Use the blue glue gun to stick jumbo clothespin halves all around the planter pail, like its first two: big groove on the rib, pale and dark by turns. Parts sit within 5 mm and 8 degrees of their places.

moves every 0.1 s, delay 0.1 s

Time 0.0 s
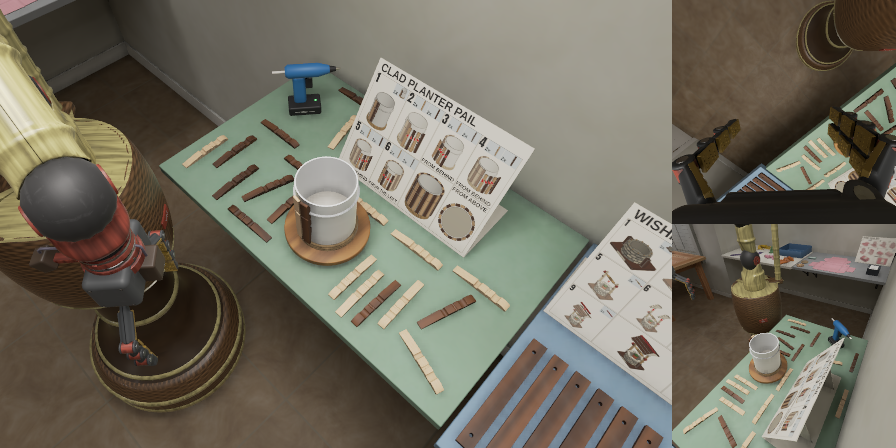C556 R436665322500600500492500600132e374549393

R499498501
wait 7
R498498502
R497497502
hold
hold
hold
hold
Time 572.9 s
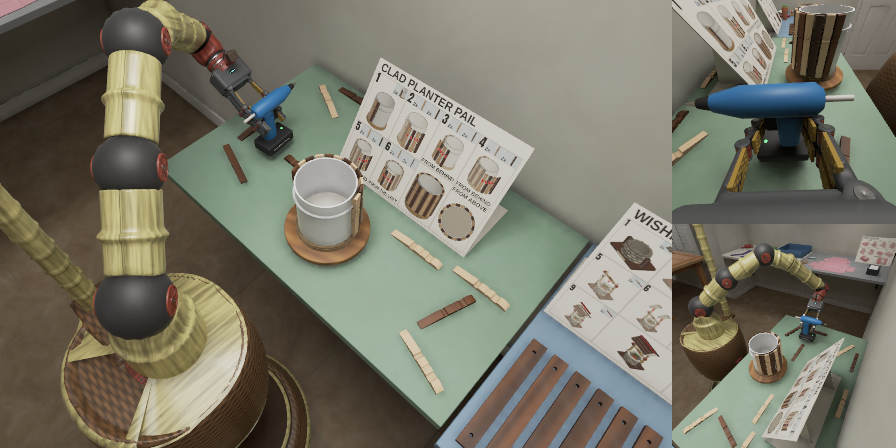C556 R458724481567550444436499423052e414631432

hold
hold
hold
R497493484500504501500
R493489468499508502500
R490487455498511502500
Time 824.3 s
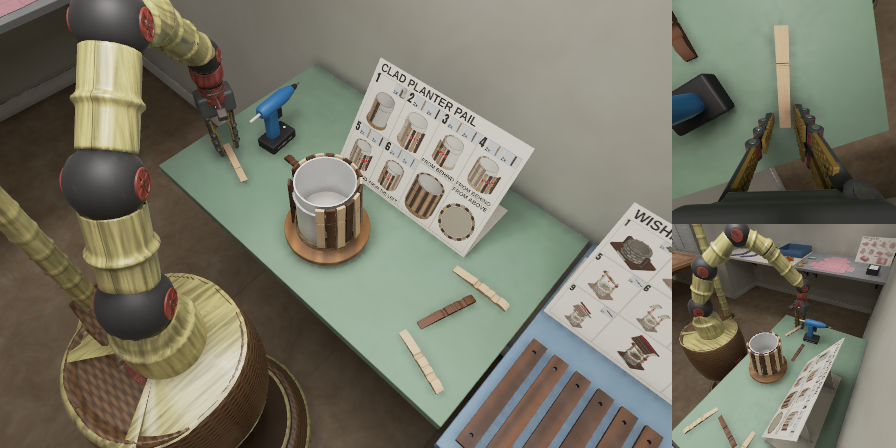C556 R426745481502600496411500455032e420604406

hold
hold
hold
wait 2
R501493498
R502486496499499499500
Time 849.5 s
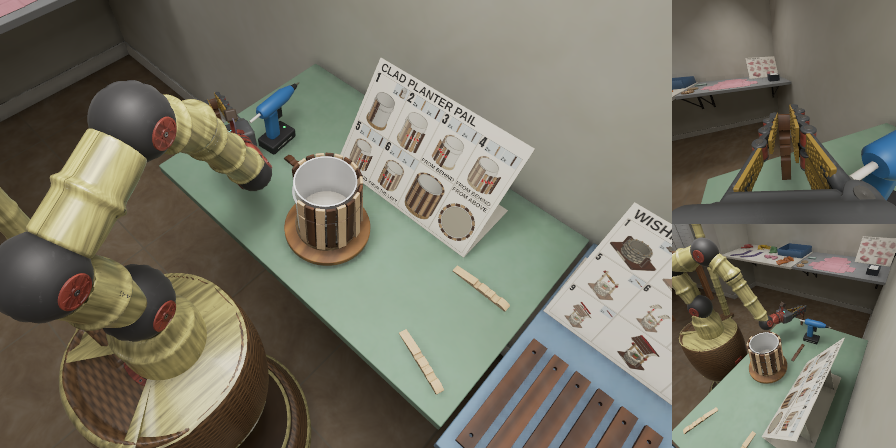C556 R424713483455511589589500545019e432617370

hold
hold
R501503497
R501507495
R503509492
R505508488499501499500
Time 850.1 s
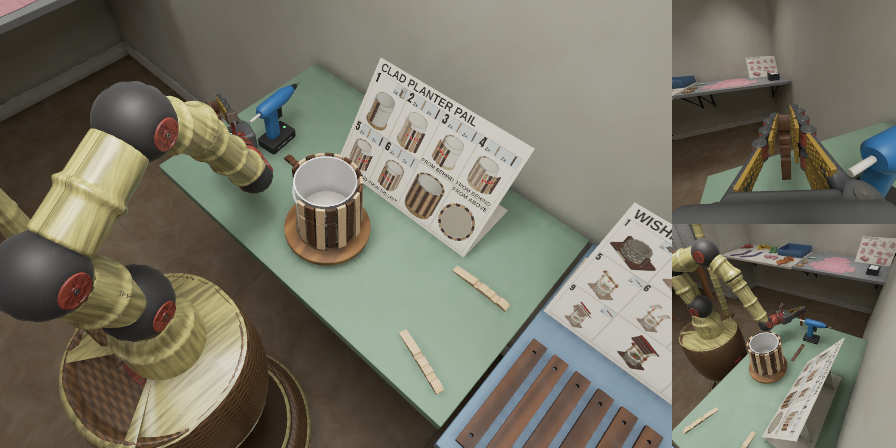C556 R425714483455511589589500545019e432618370

R508507482497500498500
R510506477494500497500
R513509473490500495500
R514511471487500493500
R514515471485500492500
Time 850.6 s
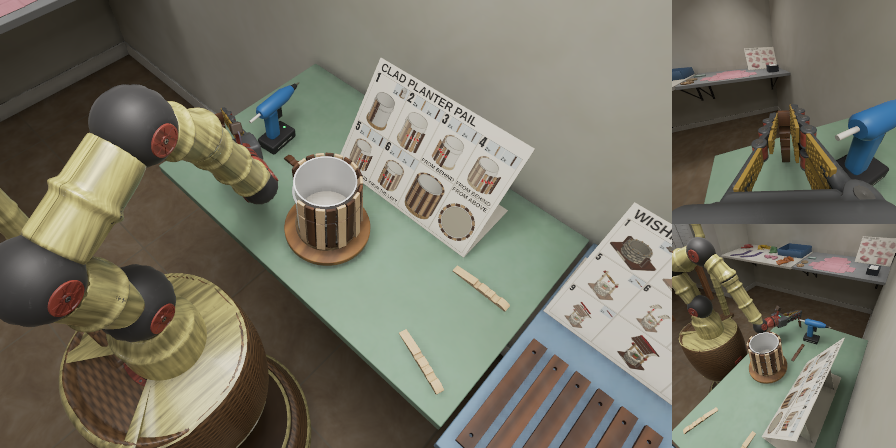C556 R429718473456519588589500545019e433615366

R512518474483500492500
R509519479482500491500
R508518484482499491500
R506517487483499491500
R505516488483500491500
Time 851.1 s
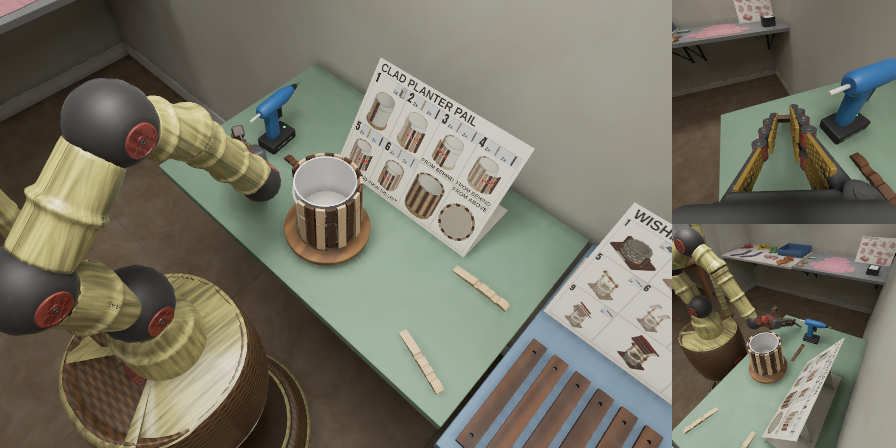C556 R435727462461549578589500545019e431606359

R504515490483500491500
R504514492483500491500
R503514494483500491500
R502513496483500491500
R501511497483500492500
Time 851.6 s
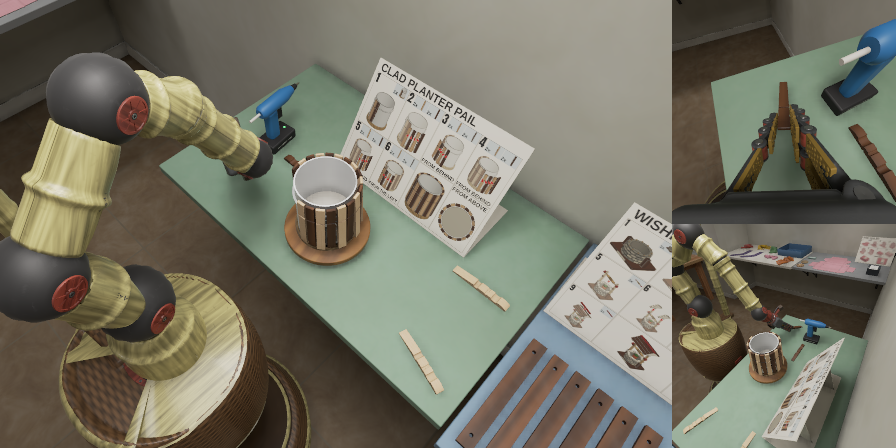C556 R437736457470575559589500545019e430599362

R500510498483500492500
R500509499484500492500
R499508500484500491500
R499507500483500491500
R499506501484500492500
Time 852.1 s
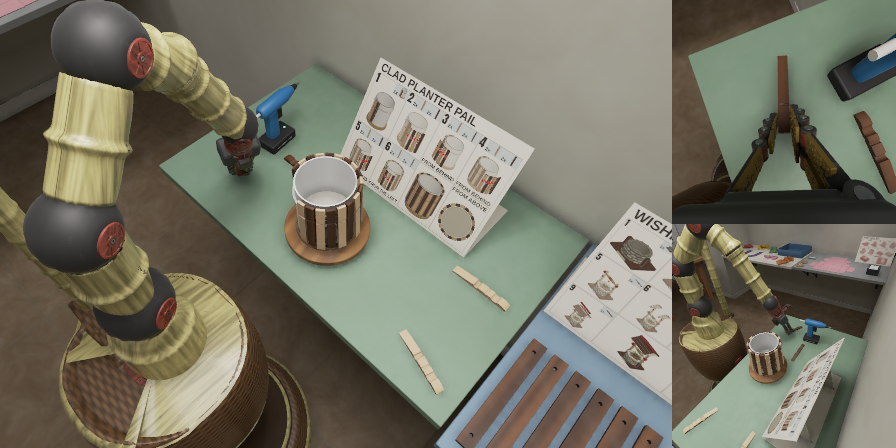C556 R437742457483592534590500544019e430592377

R500505500486500493500
R500503499489500494513
R500501499493500496500
hold
hold
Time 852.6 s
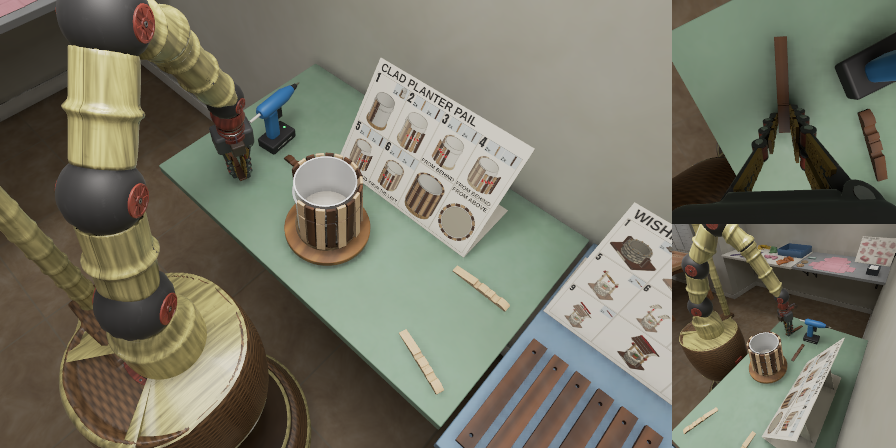C556 R437745458494599513590500544019e428591388

hold
hold
hold
hold
R501491497
R501483496501498500540
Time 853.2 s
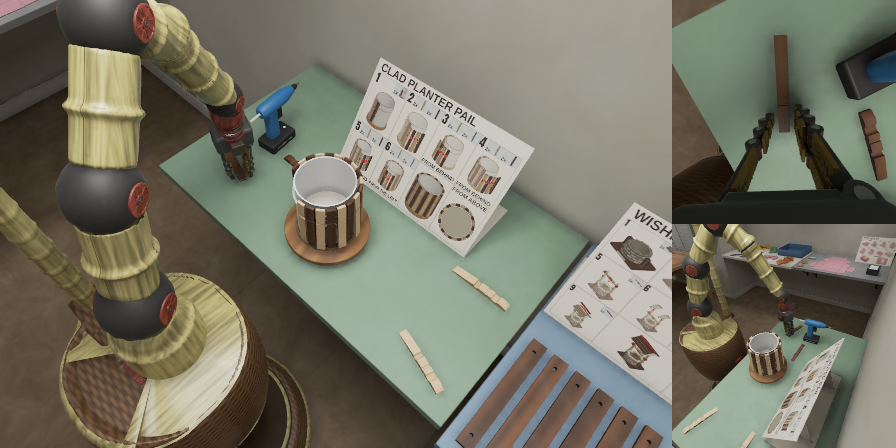C556 R437745458494599512590500545032e428591389

R498470495502491501540
R494462494503483503540
R490460494505473505540
R487463494507464507540
R484464494507457509540
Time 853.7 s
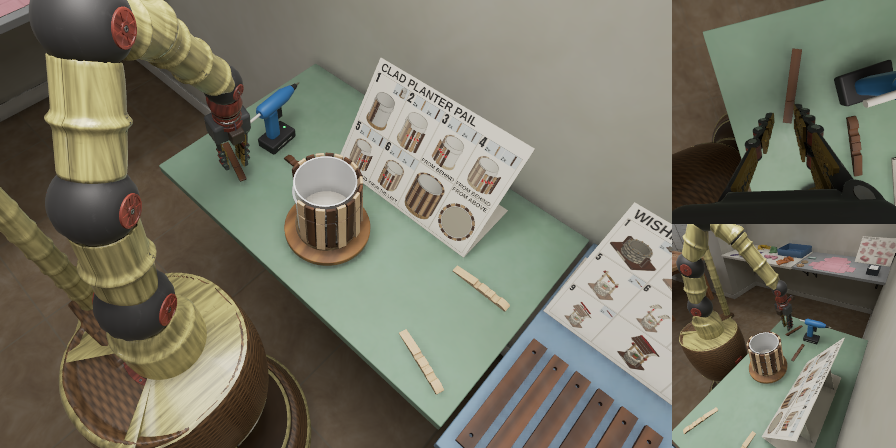C556 R436732456489598515581500559032e427585377

R482462494506451511540
R483464497504448513500
R486471500501447514500
R492482505498447515500
R497491510496447515500
